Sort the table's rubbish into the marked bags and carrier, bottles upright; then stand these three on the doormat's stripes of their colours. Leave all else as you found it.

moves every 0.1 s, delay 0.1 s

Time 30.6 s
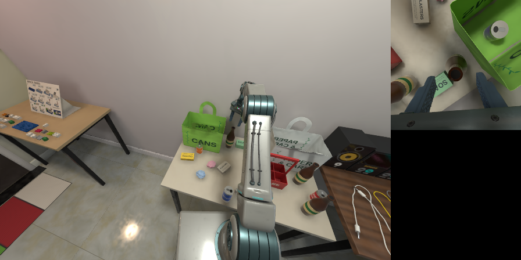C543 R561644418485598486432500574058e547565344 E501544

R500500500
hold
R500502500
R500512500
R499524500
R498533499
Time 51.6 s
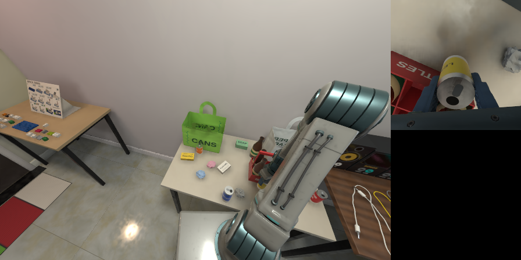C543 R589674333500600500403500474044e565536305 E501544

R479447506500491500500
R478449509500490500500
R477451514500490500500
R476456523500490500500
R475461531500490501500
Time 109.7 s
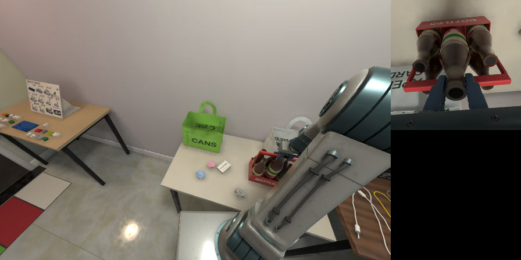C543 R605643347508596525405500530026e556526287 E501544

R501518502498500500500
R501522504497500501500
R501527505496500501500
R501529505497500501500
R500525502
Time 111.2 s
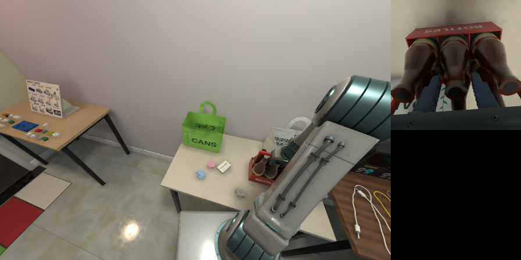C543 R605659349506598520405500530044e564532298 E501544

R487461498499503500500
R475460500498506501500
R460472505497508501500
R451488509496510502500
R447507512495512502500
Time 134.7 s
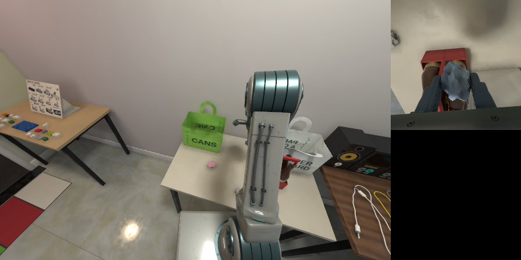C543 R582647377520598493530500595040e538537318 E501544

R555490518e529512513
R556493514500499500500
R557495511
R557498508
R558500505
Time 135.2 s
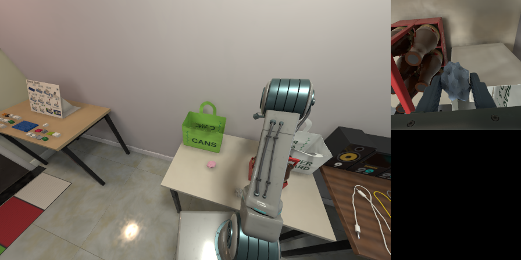C543 R611643383520598493529501596040e553545325 E501544

R558503502
R558505498
R558507495
R557509493
R557512493
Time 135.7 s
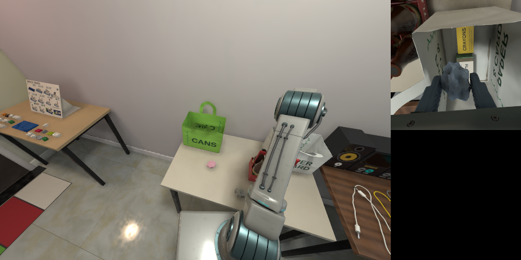C543 R640646382520598493529501596040e570556329 E501544

R556515492
R553522492
R548529493
R541539495
R533546496
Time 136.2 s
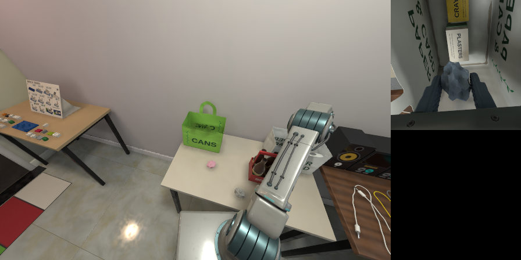C543 R666659379520598493529501596040e588575330 E501544

R522552497
R513552498
R505543499501500500500
R501530500
R500515500
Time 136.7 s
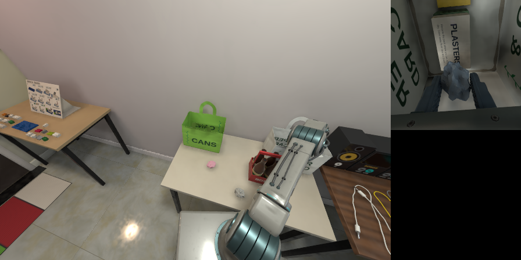C543 R672681378520598494529500596040e596592332 E501544

hold
hold
hold
hold
R500499500500500500529
R500495500
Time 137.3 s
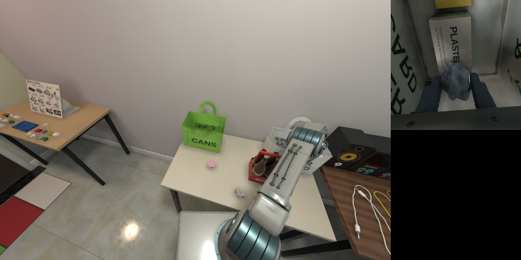C543 R672683378520598494529500596040e596592332 E501544

R500484500
R500470500
R500456500500499501500
R499448500
R497444499500499501500
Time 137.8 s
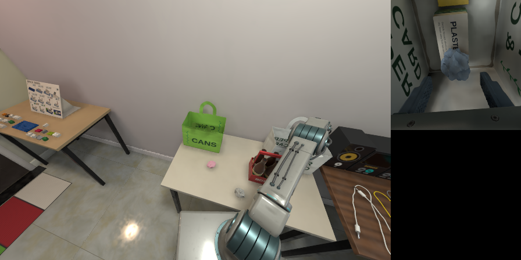C543 R672669378519598494528500596069e594584330 E501544

R493444498500499501500
R487445496
R481448494500499502500
R472453491501497504500
R464458488501496506500
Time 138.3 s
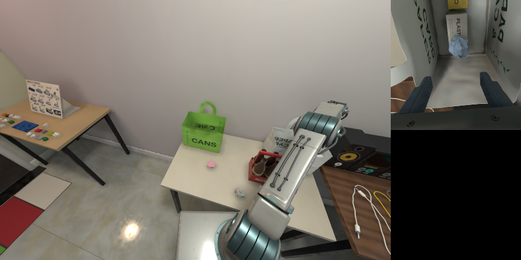C543 R666642376517598495527500596069e587565325 E501544

R458464486501495507500
R454470485501494507500e476458475
R450477483501494507500
R448480481501494507500
R447484481501494508500
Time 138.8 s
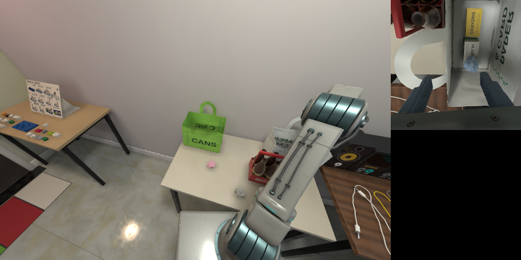C543 R643626368506600499517500599069e573544312 E501544

R447487481501494508500
R447494478500494508500
R447501476500494508500
R449510474500494508500
R453518473500495507521
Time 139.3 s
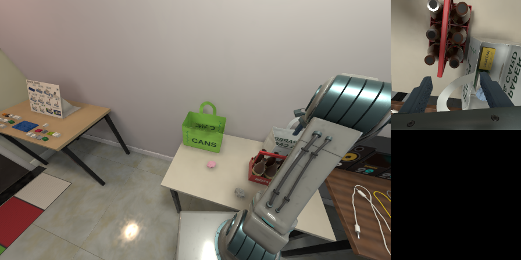C543 R617623357494600500506500600069e561531299 E501544

R457525472500495507500
R460530472500495507500
R462534473500495507500
R463536474499495507500
R464538476499494507500
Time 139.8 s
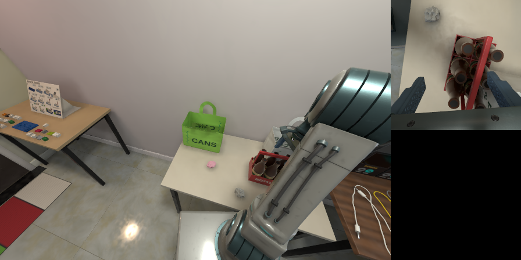C543 R595637343482598500497500600090e556528293 E501544

R466540478499494507500
R467542481499495507500
R468543482499495507500
R468544484499495507500
R469544485499494506500
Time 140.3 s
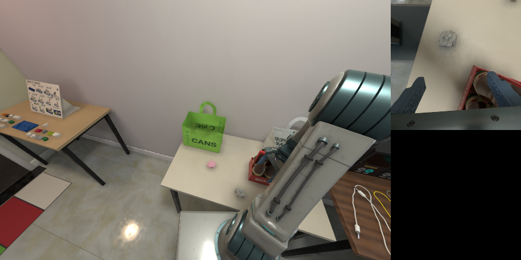C543 R578658333471595496487501599090e562532299 E501544

R469544485499495506500
R470543485499495506500
R475537487500496505500e527523518
R481528491500497504500
R490515495
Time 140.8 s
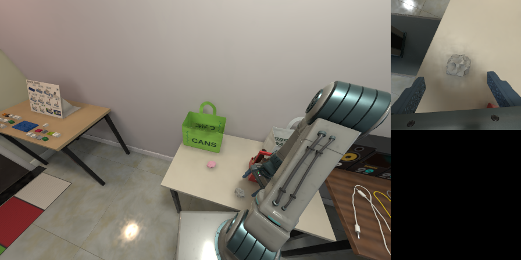C543 R564679326462592492479500598090e574542309 E501544

R496505498500499501500
R500500500
hold
hold
hold
R497513502500500500496
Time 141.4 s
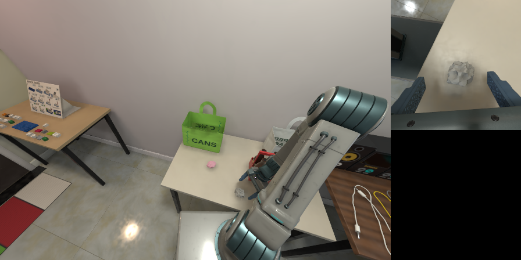C543 R562682325460591491478500597090e575544310 E501544

R494526505
R492534504
R493533501
R493530498
R495524499500500500460
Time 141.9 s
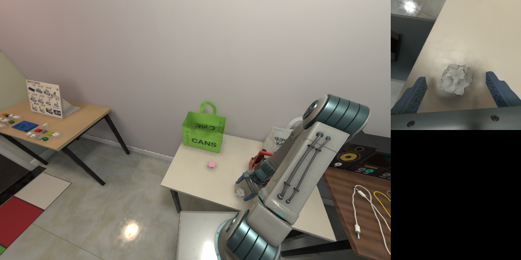C543 R559695326460591491478500597086e584557319 E501544

R497515500500500500460
R499507500500500500477
R499505500
hold
hold
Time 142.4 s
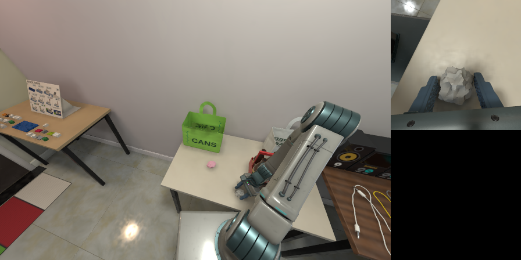C543 R558700326460591491478500597049e585559321 E501544

hold
R502490501
R506473502500501500500
R509456502
R512448502500501500500
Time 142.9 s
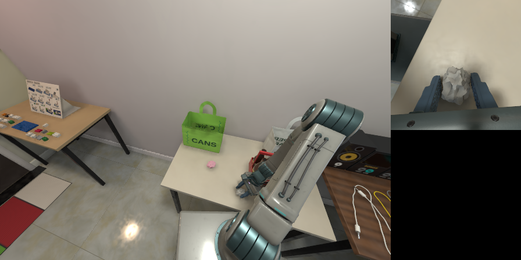C543 R560693327460591491478500598042e580551316 E501544

R515446505
R518446508499501500500
R522448511499504500500
R526451515500506500500
R530455518500507500500
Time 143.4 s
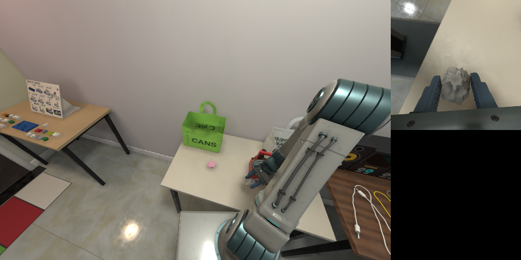C543 R569666330460591492482500598042e565534302 E501544

R533458520500507500500
R535461523500507500500
R537464526500507500500
R538469529500507500500
R539473532500507500500
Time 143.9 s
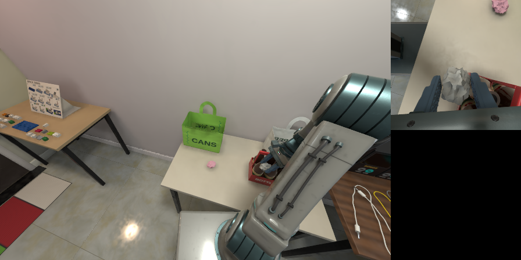C543 R586646342460591497494500600042e564533299 E501544

R539477534500507500500
R540481535500507500500e521516514
R540486538500508500500
R540492540501508500500
R537502541501508500500
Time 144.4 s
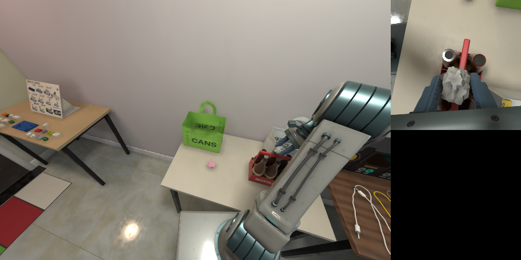C543 R606635359459591502507501600042e574541307 E501544

R535510542500508500500
R533519542500507500500
R530527541501507499500
R526535538501508499500
R522540533501508499500
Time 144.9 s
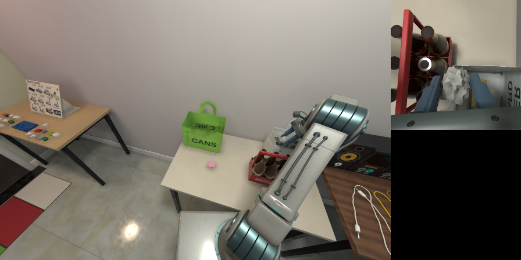C543 R623643380460591508520500598042e587562321 E501544

R518546527500506500500
R514550521500504500500
R509554514
R505556508501502499500
R502556503
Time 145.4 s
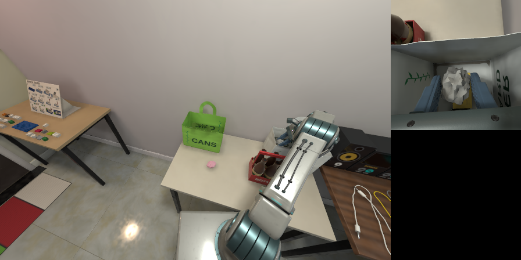C543 R631668391461591510527501596042e595584330 E501544

R500553500
R500542499
R500529500500501500500
R500514500
hold
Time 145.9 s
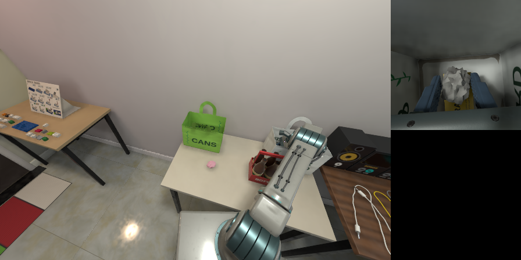C543 R631689392461591512529500596042e597595332 E501544

R500500500
hold
R500500500500500500532
R500499499
R500496499
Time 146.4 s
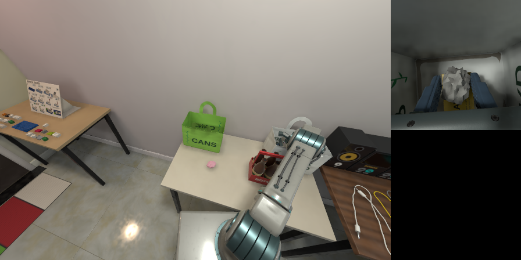C543 R631690392461591512529500596068e597595332 E501544

R500483500
R500468500
R500453500500500499500
R500445500
R497440500499500499500
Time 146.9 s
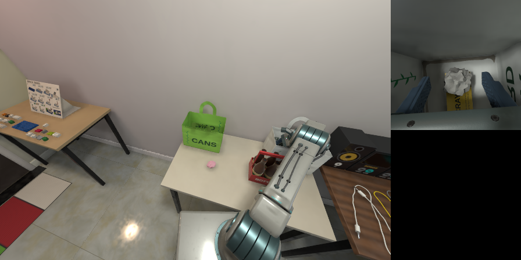C543 R631675392462592512529500596074e594584330 E501544

R493441499
R484444498500500499500
R474449496500500499500
R461461494499500497500
R452476492498500494500
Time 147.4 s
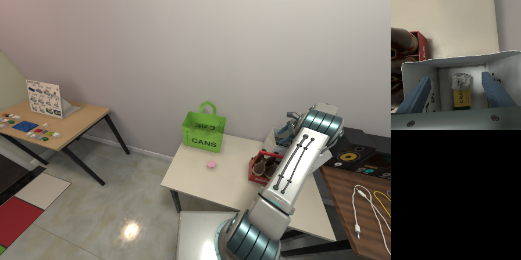C543 R623647391464593512530500595074e583562325 E501544

R446493491497500493500
R445505490497499493500
R445515490498499494500
R446520490498500495500
R446522490498500495500
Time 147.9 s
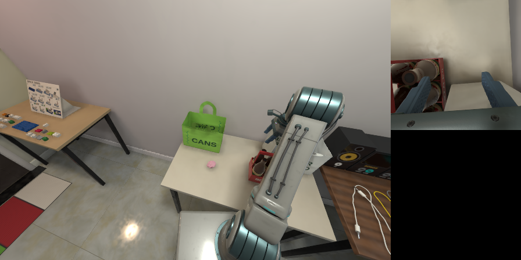C543 R596648386475596508529500596074e564545321 E501544

R447522491498500495500
R447523491498500495500
R448525491498500495500
R450529491498500495500
R453533491499500495516
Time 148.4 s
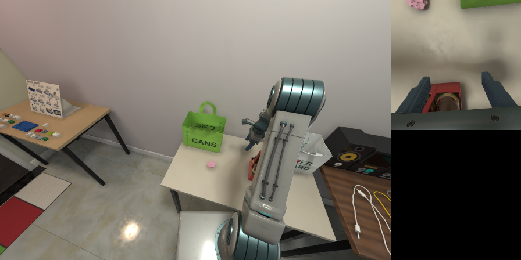C543 R569660381484599505530500596074e549542322 E501544

R457538490499500495500
R459540490498500495500e480512518
R457537490498500495500
R453531490499500495500
R448520488499500494500
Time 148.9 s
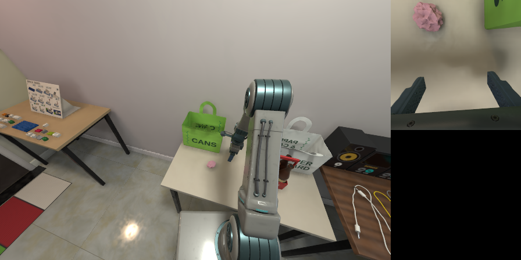C543 R546679376492600502530500595090e536547330 E501544

R447510489498500495500
R453503490499500496500
R464501492499500497500
R480500495
R493500499
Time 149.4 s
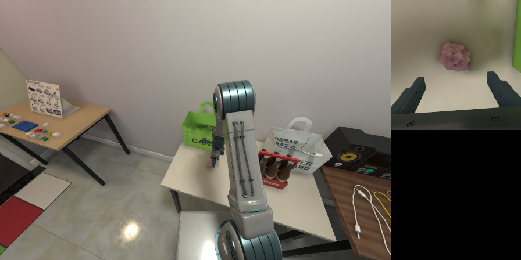C543 R524683372500600500530500595090e517548329 E501544

hold
hold
R497513504
R494526508
R495535507
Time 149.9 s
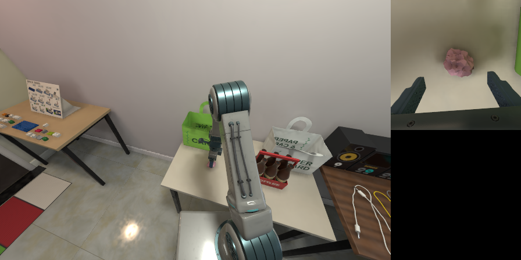C543 R522686373500600500530500595090e516552333 E501544

R497534504
R500530500
R501525500500500500460
R500515500500500500460
R499507500500500500460
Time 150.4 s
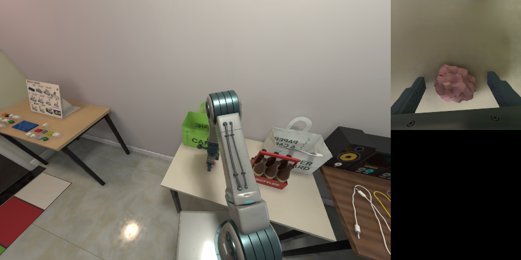C543 R521701374500600499530501595070e517562341 E501544

R500502500501500500477
hold
hold
hold
hold
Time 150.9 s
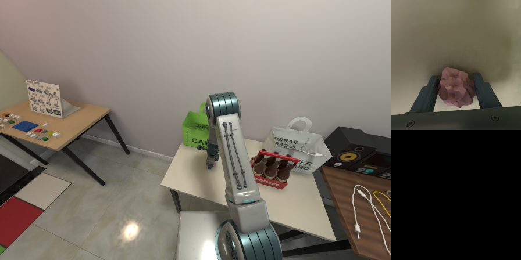C543 R521702374500600500530500595047e517562342 E501544

hold
hold
hold
R503487500
R508471499500500500504
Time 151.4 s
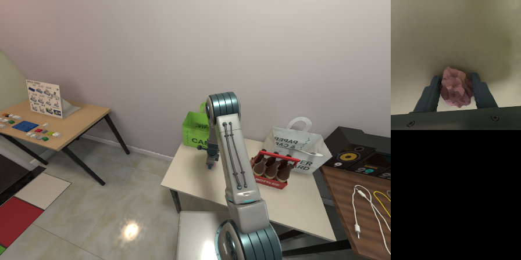C543 R522701374500600500530500595042e517561340 E501544

R522459499
R534458498
R543459498
R545460498
R546462498
